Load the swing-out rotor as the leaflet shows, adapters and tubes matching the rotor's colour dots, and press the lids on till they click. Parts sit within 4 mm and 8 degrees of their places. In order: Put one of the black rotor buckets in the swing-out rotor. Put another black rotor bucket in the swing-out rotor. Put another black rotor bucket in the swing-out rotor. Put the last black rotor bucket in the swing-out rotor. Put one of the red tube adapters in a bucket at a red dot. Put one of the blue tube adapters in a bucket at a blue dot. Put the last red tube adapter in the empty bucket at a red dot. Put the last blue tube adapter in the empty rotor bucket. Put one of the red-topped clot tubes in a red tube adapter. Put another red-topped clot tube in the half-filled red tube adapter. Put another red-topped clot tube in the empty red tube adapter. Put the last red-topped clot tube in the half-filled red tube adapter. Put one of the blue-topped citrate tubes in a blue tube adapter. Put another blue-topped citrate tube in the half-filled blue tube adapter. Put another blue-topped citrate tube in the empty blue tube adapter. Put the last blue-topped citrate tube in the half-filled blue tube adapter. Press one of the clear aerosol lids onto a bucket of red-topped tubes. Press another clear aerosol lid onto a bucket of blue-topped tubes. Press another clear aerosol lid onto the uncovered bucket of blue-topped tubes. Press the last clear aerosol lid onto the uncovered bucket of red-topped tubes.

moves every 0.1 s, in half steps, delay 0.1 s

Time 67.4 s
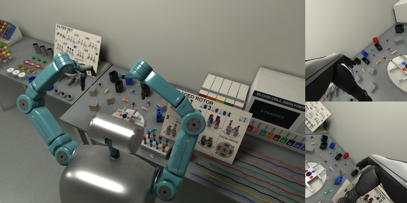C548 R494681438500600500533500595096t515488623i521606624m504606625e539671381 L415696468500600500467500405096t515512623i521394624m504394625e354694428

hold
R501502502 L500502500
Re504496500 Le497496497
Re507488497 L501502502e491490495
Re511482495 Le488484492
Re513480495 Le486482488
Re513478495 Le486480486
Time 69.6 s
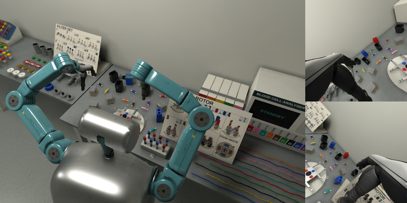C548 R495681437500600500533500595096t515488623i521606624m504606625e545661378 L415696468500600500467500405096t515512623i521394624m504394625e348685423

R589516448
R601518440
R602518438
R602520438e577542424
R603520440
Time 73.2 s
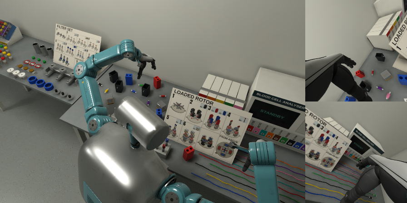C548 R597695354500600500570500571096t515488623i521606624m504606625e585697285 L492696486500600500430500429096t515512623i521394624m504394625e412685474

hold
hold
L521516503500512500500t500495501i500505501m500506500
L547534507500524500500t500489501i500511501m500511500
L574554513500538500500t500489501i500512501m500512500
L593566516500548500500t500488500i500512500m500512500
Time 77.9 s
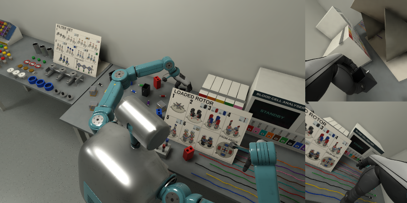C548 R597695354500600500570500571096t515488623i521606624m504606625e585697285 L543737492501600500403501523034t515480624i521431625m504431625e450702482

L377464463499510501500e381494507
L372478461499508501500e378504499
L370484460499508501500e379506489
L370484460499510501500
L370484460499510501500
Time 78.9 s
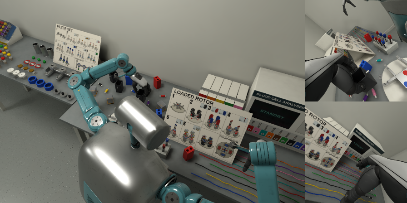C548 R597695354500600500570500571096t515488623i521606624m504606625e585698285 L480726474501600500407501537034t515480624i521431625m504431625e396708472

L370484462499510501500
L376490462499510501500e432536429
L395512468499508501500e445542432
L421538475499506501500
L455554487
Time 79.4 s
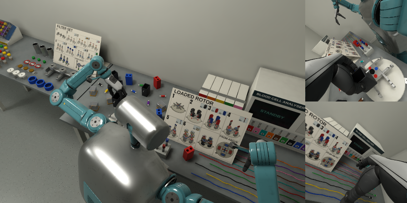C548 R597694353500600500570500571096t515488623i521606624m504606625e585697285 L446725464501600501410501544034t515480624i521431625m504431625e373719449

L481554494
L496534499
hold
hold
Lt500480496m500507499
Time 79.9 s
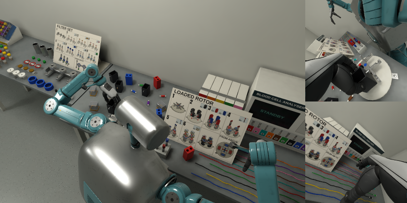C548 R597695354500600500570500571096t515488623i521606624m504606625e585697285 L442734462501600500411501545034t515480624i521431625m504431625e370722444

hold
L501500499
L501504496499500499500
L501508496
L501508499
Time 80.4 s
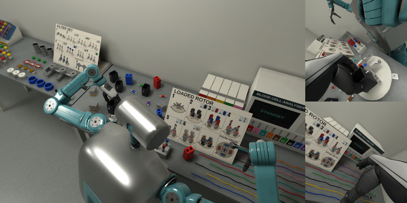C548 R597695354500600500570500571096t515488623i521606624m504606625e585697285 L442735462501600500411501545035t514480624i521431625m504430626e370722444

L500508500
L500510500
L500508500
hold
hold
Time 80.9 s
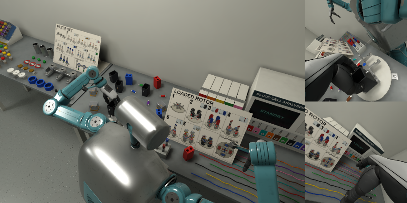C548 R597695354500600500570500571096t515488623i521606624m504606625e585697285 L442737462501600499411501545035t514480624i521431625m504430626e369722442

hold
L500520500
L500544500e493510483
L500556500e492514479
L500554500e492512479
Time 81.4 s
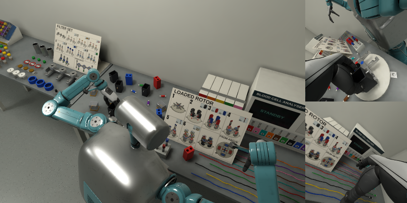C548 R597695354500600500570500571096t515488623i521606624m504606625e585698285 L442745462501600499411501545035t514480624i521431625m504430626e368724439

L500542497t502479495
L500530497t502484497i500510498m500505498
L500516500t500495499i500503499m500502499
Lt500501500i500499500m500499500
L500502500t500501500i500499500m500499500
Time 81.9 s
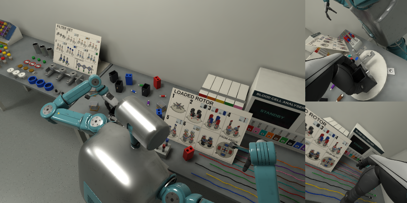C548 R597695354500600500570500571096t515488623i521606624m504606625e585698285 L442752462501600499411501545038t514482624i521430625m504429626e367725436

Lt500502500i500498500m500498500
Lt500502500i500498500m500497500
Lt500505500i500494500m500492500
L500500500t500503500m500491500
Lt501500500i500496500m501491500
L501488499i500498500m501491500
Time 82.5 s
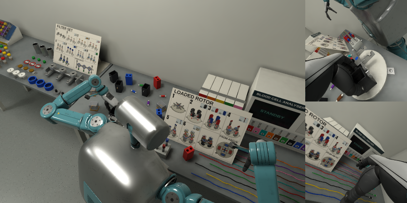C548 R597694354500600500570500571096t515488623i521606624m504606625e585698285 L442752462501600499411501545046t514486624i521424625m504426625e367725436

L501466499
L501452501m500495501
L500448500m500502500
L500462500m499504500
L500482500
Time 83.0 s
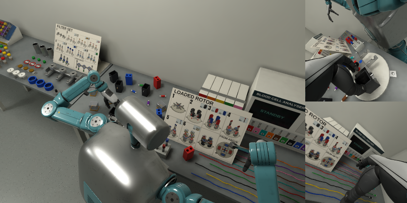C548 R597695354500600500570500571096t515488623i521606624m504606625e585698285 L442742462501600500411501545049t515485624i521422625m505419625e368723440

Lm500502500
hold
hold
B499502499
B495509495
B490518489
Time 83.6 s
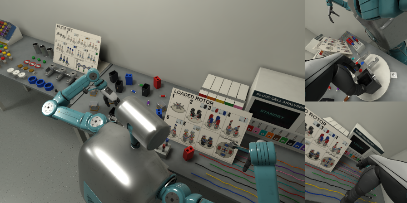C548 R596695353500600500570500571096t515488623i521606624m504606625e583698285 L442741462501600499411501545047t515484624i521422625m504422625e367723441

B485527484
B480536479
B476543475
B474549471
B472554468
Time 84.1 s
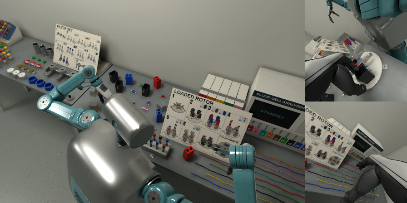C548 R576695349500600500576500565096t515488623i521606624m504606625e555698282 L430741469501600499415501552047t515484624i521422625m504422625e353723456

B470557467
B469557466
B469557466
B471555467
B473552469
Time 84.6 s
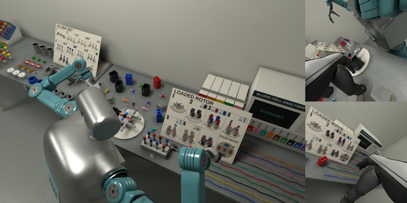C548 R541695345500600500584500555096t515488623i521606624m504606625e512698281 L412741483501600499422501563047t515484624i521422625m504422625e334723480

B475547472
B478541476
B482533481
B486525486
B491516490
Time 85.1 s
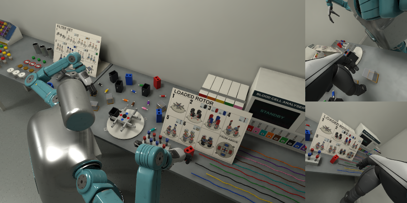C548 R517694346500600500588500547096t515488623i521606624m504606625e486698284 L401741495501600499428501569047t515484624i521422625m504422625e325723496

hold
hold
hold
hold
hold
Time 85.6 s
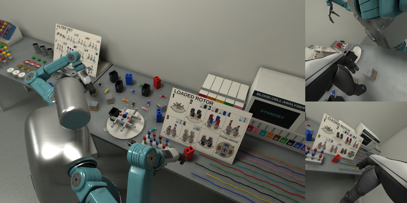C548 R513695346500600500589500546096t515488623i521606624m504606625e481698285 L400741497501600499429501571047t515484624i521422625m504422625e323723499

hold
hold
L512502523t500502500i500498500m500498500
L527504549500502500500
L543506577m500499500
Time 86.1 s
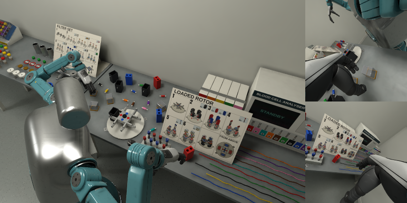C548 R513694346500600500589500546096t515488623i521606624m504606625e481698285 L400741498501600499429501571048t515485624i521422625m504421625e324722500

L552508597500502500500
L558510608502504501500
L561510611
L562510612503502499500
L561510611503502499500
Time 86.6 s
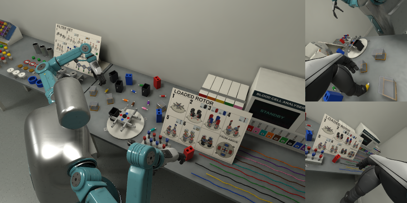C548 R513695346500600500589500546096t515488623i521606624m504606625e481698285 L415744526500600499431501573051t515486624i521421625m504420625e344714516

L559510611502504501500
L556508603
L546506581503502499500
L532504557e571484513
L515502531e537486505
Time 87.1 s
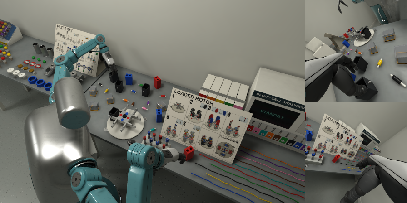C548 R513695346500600500589500546096t515488623i521606624m504606625e481698285 L428746550500600498433501574051t515486624i521421625m504420625e365710523

L506498511
L501500503502500501500
L500500500
hold
L498508499
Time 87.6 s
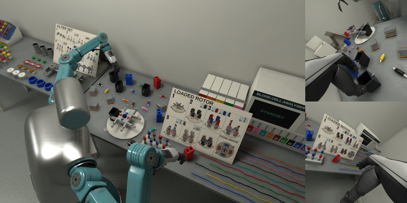C548 R513695346500600500589500546096t515488623i521606624m504606625e481698285 L430746554500600500433500574051t515486624i521421625m504420625e371708523

L496526498
L497540497
L501542498
L500532500t500495500i500505500m500505500
L500520500
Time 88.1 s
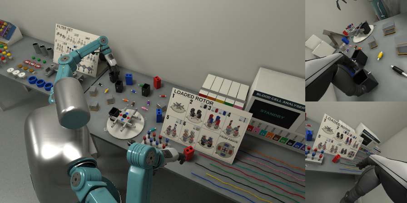C548 R513695346500600500589500546096t515488623i521606624m504606625e481698285 L430754553500600500433500574050t515486624i521421625m504420625e369711523

Lt500495500i500505500m500505500
L500502500t500496500i500505500m500505500
Lt500496500i500505500m500504500
Lt500501500i500505500m500504500
Lt501500500i500501500m499500500
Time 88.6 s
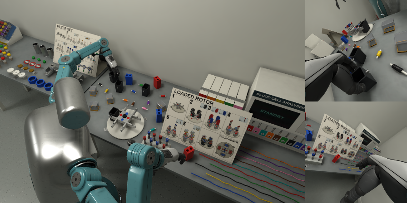C548 R513695346500600500589500546096t515488623i521606624m504606625e481698285 L430756553500600500433500574038t515481624i521428625m504428625e369711523

Lt501491499i500504499m500502500
Lt501482497i500508498m500503499
L500496500t502478495i500512497m500506498
L500476500
L502448496t502479495i499515497m500509498
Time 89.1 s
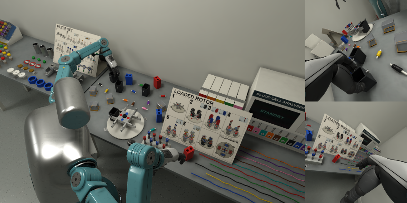C548 R513695346500600500589500546096t515488623i521606624m504606625e481698285 L430755553500600500433500574035t515479624i521429625m504428625e369711523

L507424483500506500500
L514410467500514500500
L529418438500526500500t501479495
L540438413500536500500e519474502
L547462396500544500500
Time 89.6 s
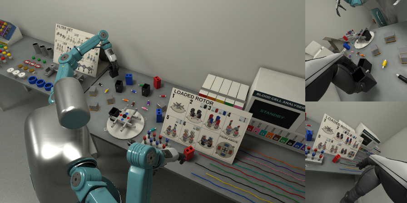C548 R513695346500600500589500546096t515488623i521606624m504606625e481698285 L434736544500600500444500583034t515479624i521430626m504429626e372705523

L550478389500546500500
L552488385500548500500
L550490384497548501500
L552488385497546501500e559486495
L552488385498546499500e569480491
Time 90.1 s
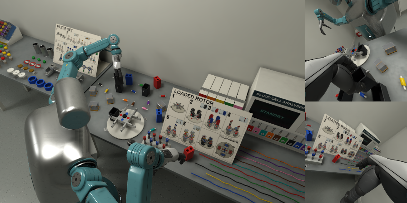C548 R513694346500600500589500546096t515488623i521606624m504606625e481698285 L447730514500600500483500599034t515479624i521430626m504429626e384702523

L552488385498548499500e576480485
L552488385498548499500e586480478
L551488387500548500500
L550490389500546500500
L542500403500538500500
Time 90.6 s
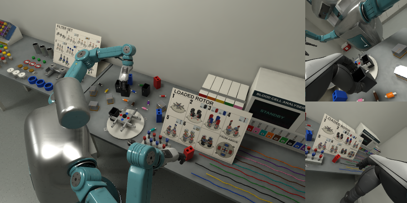C548 R513695346500600500589500546096t515488623i521606624m504606625e481697285 L461727484500600500527500596034t515479624i521430626m504429626e407697516

L534512423498530499500e565496467
L520530454498520499500e537504481
L511538479
L502528494
hold
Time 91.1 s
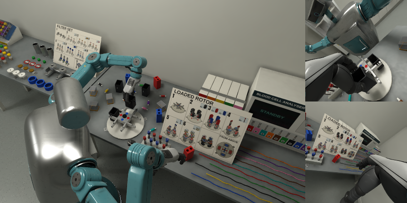C548 R513695346500600500589500546096t515488623i521606624m504606625e481698285 L467733470500600500545500589034t515479624i521430626m504429626e417699512

L500500500500502500500
hold
L500500500500500500500
L499502502
L499506502
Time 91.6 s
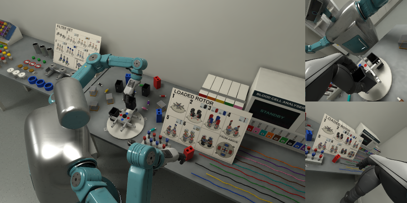C548 R513695346500600500589500546096t515488623i521606624m504606625e481698285 L467734470500600500546500589034t515479624i521430626m504429626e417699512

L500508500499500502500
L500510500
L500510500
L500510500
L500508500
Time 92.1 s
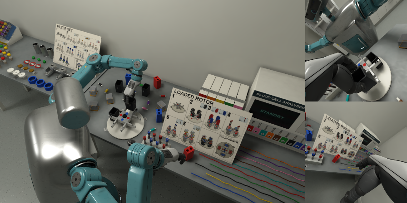C548 R513695346500600500589500546096t515488623i521606624m504606625e481698285 L467737470499600500545501589034t515479624i521430626m504429626e417701512

hold
hold
hold
L500520500
L500544500
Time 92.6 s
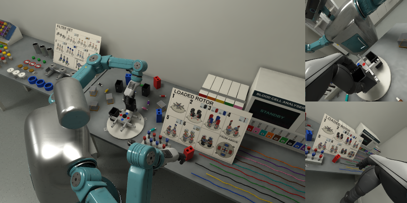C548 R513695346500600500589500546096t515488623i521606624m504606625e481698285 L467739470499600500545501589034t515479624i521430626m504429626e417702512

L500556500
L500556500e496520505
L500544500
L500528500t500484496i500511497m501506498
L500516500t500495499i500504499m500502499
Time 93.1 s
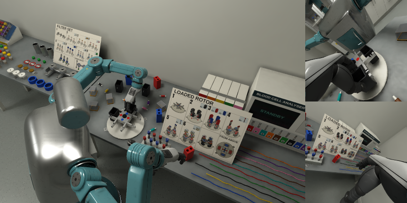C548 R513695346500600500589500546096t515488623i521606624m504606625e481697285 L467752470499600499545501589035t515479624i521430626m504429626e416707513

Lt500501500i500499500m500499500
L500502500t500501500i500498500
Lt500501500i500498500m500498500
Lt500502500i500498500m500497500
Lt500505500i500493500m500493500
Li500494500m500492500
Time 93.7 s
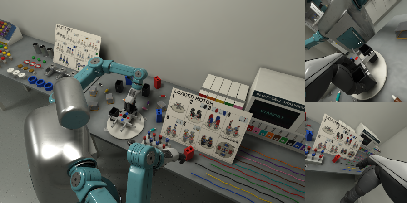C548 R513695346500600500589500546096t515488623i521606624m504606625e481697285 L467752470499600499545501589040t515482624i521427626m504428625e416708513

Lt500502500i500496500m500491501
L499492497t500499500
L499468497500500500500m500491501
L500452504500494500500t500501500i500499500m500491501
L508456521500482500500m500498500
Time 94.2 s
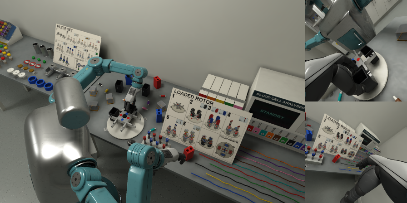C548 R513695346500600500589500546096t515488623i521606624m504606625e481697285 L467747470499600499544501590050t515485624i521422626m504417626e416706513

L517472540500464500500m500502500
L526490559500446500500m500504500e467490516
L532502571500434500500e459494519
L535504576500430500500
L534506578502428501500
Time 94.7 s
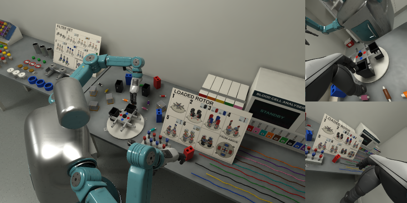C548 R513695346500600500589500546096t515488623i521606624m504606625e481698285 L474744485499600499497501600051t515486624i521421626m504420626e408704517

L534504578502428501500
L533504575501428498500
L535506576501428498500e467496510
L534506578501428498500e477488507
L535504576503430499500
